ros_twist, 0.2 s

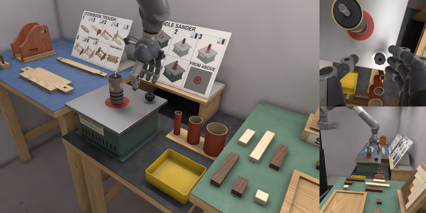R 687 -1 989, -5 18 -98, 95 30 1, 72, tips 0 -48 176, 30 46 178, 0 47 178, -30 46 178. Camera 129 -654 1399, 60 60 -53, 71 -70 3

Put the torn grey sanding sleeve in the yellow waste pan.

twist: {linear: {x: -0.137, y: 0.045, z: 0.075}, angular: {x: 0.64, y: 0.08, z: -1.16}}
gripper: {position: 0.073}
thumb: {thumb_x: 0.000, thumb_y: 0.000, thumb_z: 0.000}
index: {index_x: 0.000, index_y: 0.000, index_z: 0.000}
middle: {middle_x: 0.000, middle_y: 0.000, middle_z: 0.000}
ring: {ring_x: 0.000, ring_y: 0.000, ring_z: 0.000}
